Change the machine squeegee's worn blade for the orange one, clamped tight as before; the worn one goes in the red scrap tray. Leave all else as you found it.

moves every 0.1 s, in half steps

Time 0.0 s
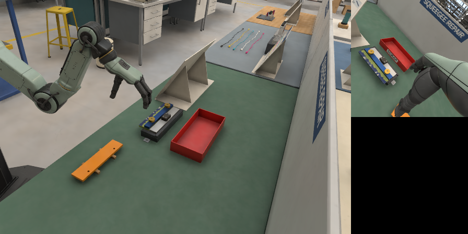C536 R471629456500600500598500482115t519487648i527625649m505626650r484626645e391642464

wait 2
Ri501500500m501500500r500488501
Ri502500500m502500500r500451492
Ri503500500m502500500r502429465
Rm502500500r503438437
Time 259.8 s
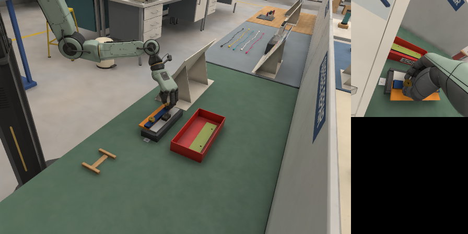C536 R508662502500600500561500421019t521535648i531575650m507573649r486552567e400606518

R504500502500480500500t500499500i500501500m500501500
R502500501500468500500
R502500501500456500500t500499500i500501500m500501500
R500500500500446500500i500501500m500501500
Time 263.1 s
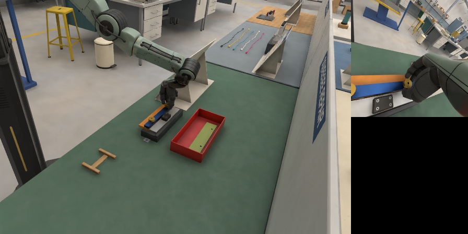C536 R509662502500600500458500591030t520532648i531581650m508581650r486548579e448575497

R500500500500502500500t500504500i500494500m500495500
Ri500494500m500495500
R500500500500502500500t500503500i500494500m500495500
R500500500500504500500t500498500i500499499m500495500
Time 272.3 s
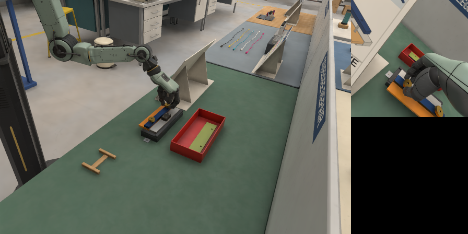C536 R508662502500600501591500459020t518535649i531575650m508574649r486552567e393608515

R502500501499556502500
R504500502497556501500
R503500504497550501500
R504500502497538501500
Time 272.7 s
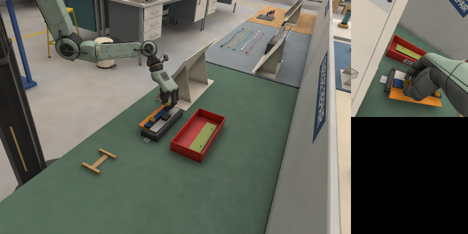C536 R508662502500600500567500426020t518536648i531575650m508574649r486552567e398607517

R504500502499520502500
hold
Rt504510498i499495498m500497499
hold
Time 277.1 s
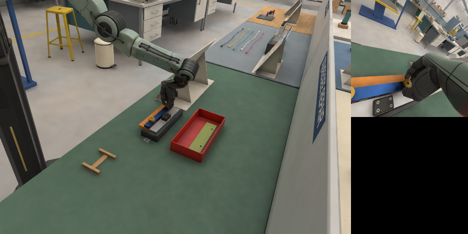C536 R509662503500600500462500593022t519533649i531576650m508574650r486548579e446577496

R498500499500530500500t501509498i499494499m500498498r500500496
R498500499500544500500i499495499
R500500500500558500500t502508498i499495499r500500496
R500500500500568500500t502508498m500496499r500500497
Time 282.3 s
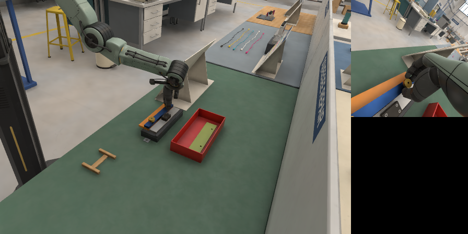C536 R509662502501600500496500600030t519532649i531581650m508581649r486548580e436586496

R499498502496448503500
R499498502498458504500
R498498499499474502500
hold
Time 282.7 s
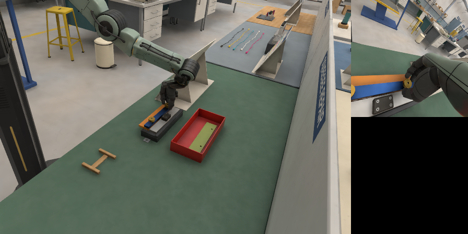C536 R509662502500600500459500591030t519532649i531581650m508581649r486548580e448575496

hold
hold
hold
Rt500503500i499497500m500498500
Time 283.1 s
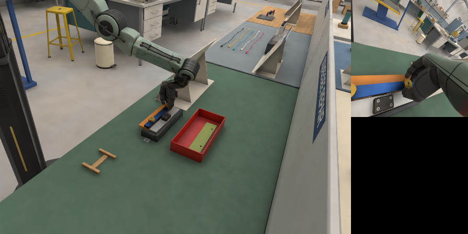C536 R508662502500600500459500591030t519532649i531581650m508581649r486548580e448575496

Rt500505500i499494500m500496500
R499500502500502500500t500505500m500496500
Rt500505500i500494500m500496500
R500500500500506500500t500499500i500499500m500496501
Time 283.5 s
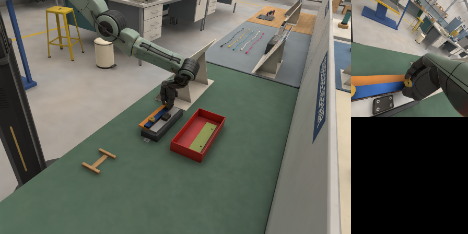C536 R508662502500600500459500591023t519534649i530577650m508577649r486548580e447575497

R500500500500510500500m500496500
R500500500500520500500t500503499i500497499m500500499
R500500500500532500500t501508498i500495499m500500499r500500499
R498500499500548500500t501512497i499493498m500498498r500500496
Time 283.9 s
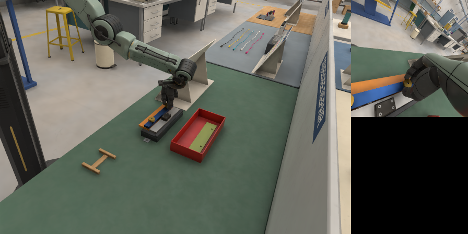C536 R509662503500600499471500596022t519534649i531576650m508575649r486548580e442581496

R498500499500558500500t502513497i499493498m500496499
R499500502501566498500r500500496
R499500502501572498500r500500497
R499500502501576498500r500500497
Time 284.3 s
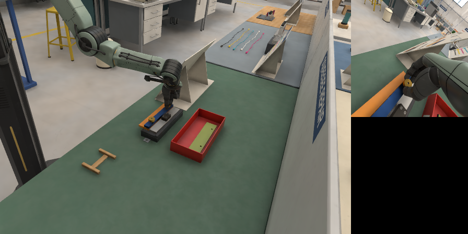C536 R508662502499600500525500597019t518536648i531574650m509575649r486548575e425594498

R501500503501578498500r500501497
R499500502500578500500t503511498r500501497
R499500502498574499500
R501500503499570497500t504511497r500501497
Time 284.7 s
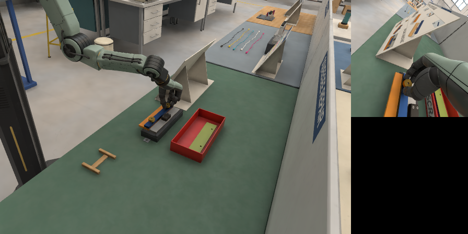C536 R508662502499600500575501566019t518536649i531574650m509575649r486549571e408604504

R501500503499566497500
R502500501498564499500
R502500501498560499500r500501498
R501500503498556499500
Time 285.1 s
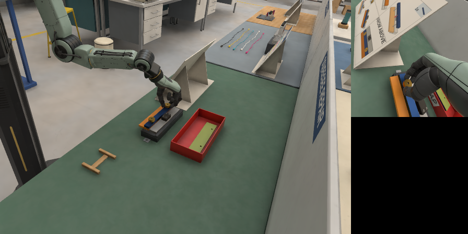C536 R508662502499600501597500523019t519536648i531574650m509574649r486550569e397607510

R501500503498556499500
R502500501498554499500
R502500501498554499500
R501500503498554499500
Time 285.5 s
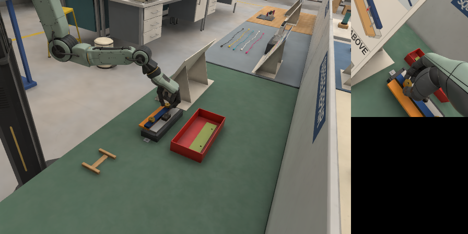C536 R508662502500600501599500486019t519536648i531574650m509574649r486551567e392608513

R502500501498554499500
R504500502499554502500
R504500502499556502500
R504500502497556501500
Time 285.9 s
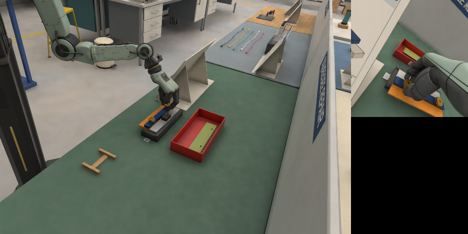C536 R508662502500600501581501441019t519536648i531574650m508574649r486551567e395608516

R504498502497548501500t504511498m499496498r500501500
R502498501497538501500
R502500501497522501500
hold
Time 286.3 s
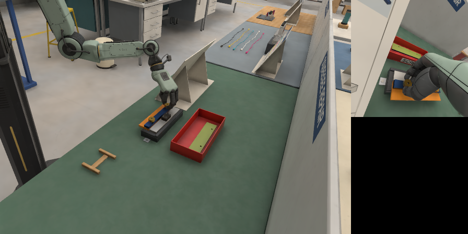C536 R508662502501600500561500421019t519536649i531574650m508574649r486552567e400607518

hold
Rt503509498i499495499m500497499
R503500499500494500500t501503499i500498499m500499499
R503498499500482500500t500499500i500501500m500501500
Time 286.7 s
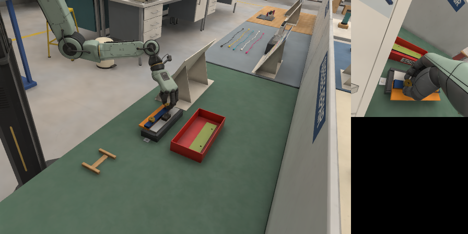C536 R508662502500600500562500421020t519535649i531574650m508574649r486552567e400607517

R502498501500468500500
R502500501500454500500i500501500m500501500
R500502500500446500500t500500499i500502500m500501500
R498500499500444500500t500498500i500503500m500503500
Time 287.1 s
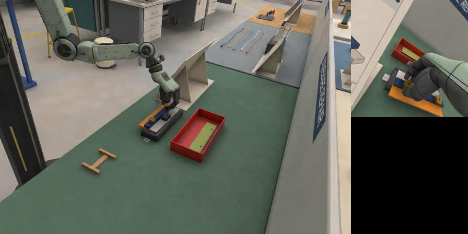C536 R509662503500600500584500446023t520533649i531575650m508576649r486552567e395608516

R498500499500444500500t499497500i500504500m500505500
R501500498500446500500t500497500m500503500
R498502499502446501500t500499500i500503500r500498505
R498502499503446499500m500500501r500499506
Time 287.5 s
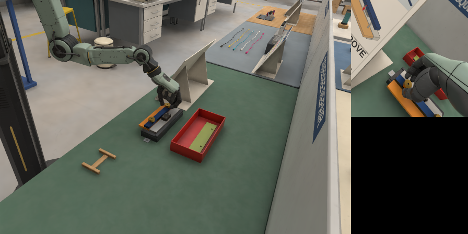C536 R508662503499600500599501486030t519531649i531579650m508580649r486551568e393608513

R500500500501448498500m500501501r500499506
R500500500500446500500r500499506
R500500500502444501500r500499505
R500500500502442501500i499500500r500498505
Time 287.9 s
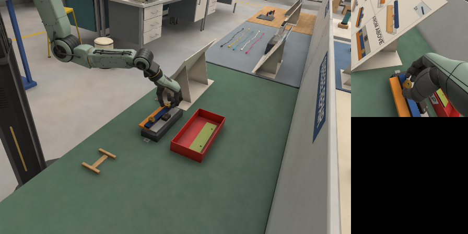C536 R508662503500600500596500528030t519531649i531581650m508580650r486550576e397607510

R501500498502438501500
R498500499501434503500r500499502
R498500499499432502500
R500500500500426500500
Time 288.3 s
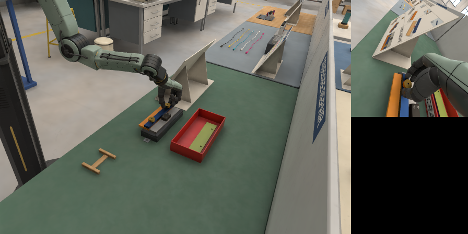C536 R508662502501600499571500571030t519531649i530581650m508581650r486548580e408603504

R500500500501420503500
R501500498501420503500
R500500500501422503500
R499500502501426503500
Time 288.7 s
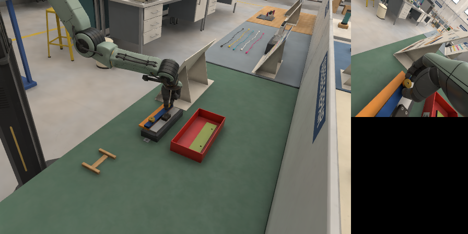C536 R509662502501600500524500597030t519531649i530581650m508581650r486548580e427593498

R499498502499432502500
R497498501499436502500
R498498499498446504500
R500498500498458504500
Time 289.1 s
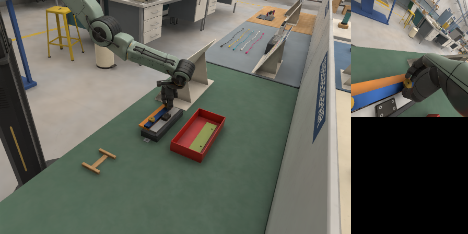C536 R509662502501600500473500596030t519531649i530581650m508581650r486548580e443580496

R500498500499474502500
hold
R497500501500498500500
hold
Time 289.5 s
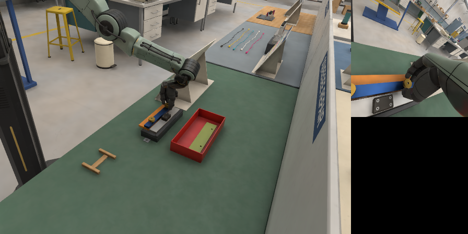C536 R509662502500600500458500591030t519531649i530581650m508581650r486548580e448575496

Rt500501500i500499500m501499500
Rt500505500i500496500m501496500
R500500500499502502500t500506500i500495500m500495500
Ri500495500m500494500
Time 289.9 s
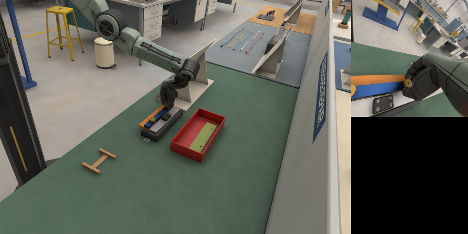C536 R508662502500600500459500591024t519534649i530578650m508577650r486548580e448575496

R500498500500502500500t500499500i500495500m500494500
R499498502500506500500t500501500i500499500m500499500
R500500500500508500500t501506498i500498499m500498498r500500499
R501500498500516500500t501511498i500497499m500498498r500500497
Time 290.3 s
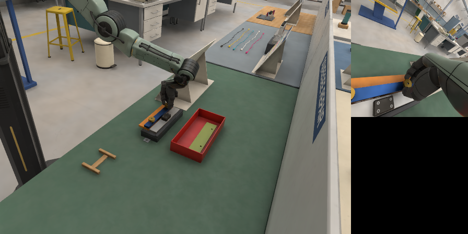C536 R509662503500600500464500593022t519535649i531576650m508575650r486548579e447576496

R500500500500528500500t502513497i499495499m500496498r500500496
R500500500501544498500i499495498
R497500501501556498500i499494498m499495498r500500497
R497500501500564500500m499496499r500500497
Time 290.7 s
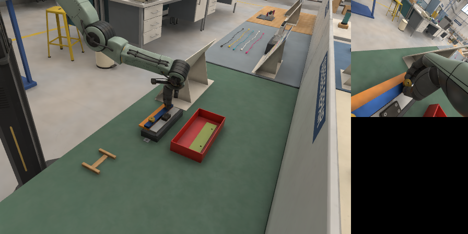C536 R509662502500600500493500600020t519536649i531576650m508574649r486548575e436587496

R499500502500570500500r500500497
R499500502501574498500r500501497
R499500502499578497500r500501497
R499500502498580499500
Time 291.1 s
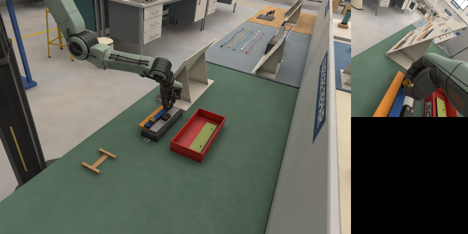C536 R508662502499600500548500588019t519536649i531575650m507573649r486549572e417599501

R501500503500576500500r500501497
R501500503501572498500
R501500503499568497500
R501500503499564497500r500502498
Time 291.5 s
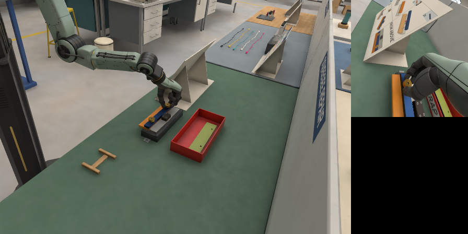C536 R508662502499600501590500543019t518536649i531575650m507573649r486550569e402606507

R501500503498562499500
R501498503498558499500
R504500502498556499500
R504500502498554499500
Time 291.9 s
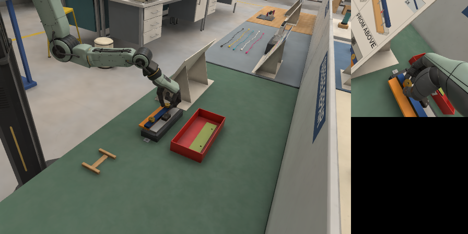C536 R508662502499600501600501499019t518536649i531575650m507573649r486552567e394608512

R502498501498554499500
R504498502498554499500
R504500502498554499500t504512497
R504498502498554499500
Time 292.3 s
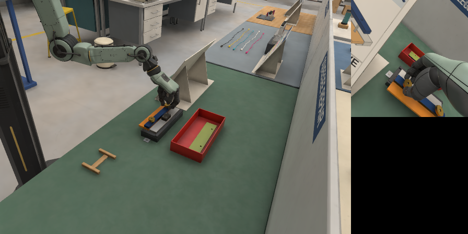C536 R508662502500600501591500458019t518536649i531575650m507573650r486552567e393608514

R504498502498556499500
R504500502498556499500
R504498502499552502500
R504498500499544502500
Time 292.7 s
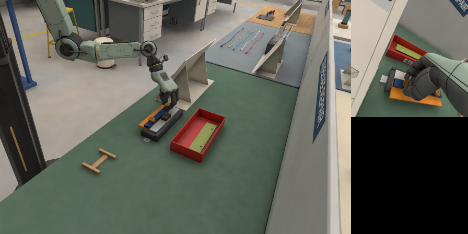C536 R508662503500600501567500425019t518536649i531575650m507574650r486552567e397607517

R504498500497528501500
hold
hold
hold
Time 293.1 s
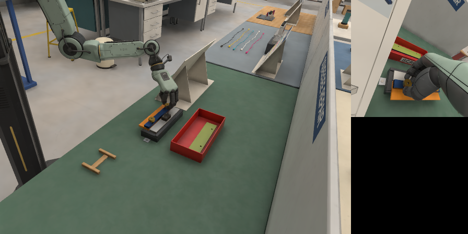C536 R508662502500600500560500420019t519536649i531575650m507574650r486552567e400606518

R502498501500498500500t502505499i499497499m500499499
R502498501500494500500t499500500i500501500m500501500
R502498501500482500500t500499500
R502498501500468500500i500501500m500501500
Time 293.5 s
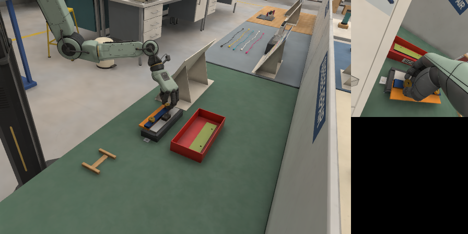C536 R508662503500600500566500425022t518534649i531576650m507575650r486552567e399607517

R502500501500456500500t501499500i500501500m500501500
R500502500500446500500i500502500m500501500
R498500499501442498500t500496500i500504500m500504500
R498500499501444498500
